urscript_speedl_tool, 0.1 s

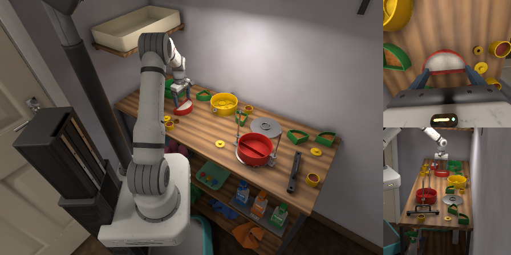R -105 737 978, 0 100 0, -62 0 -79, 90. Base. Camera 810, -5 70 72, 100 7 0

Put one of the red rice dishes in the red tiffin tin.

speedl(in_tool([-0.017, -0.013, 0.015, 0.00, 0.00, 0.00]), a=5)
rq_move(46)
set_base([0.000, 0.000, 0.00])
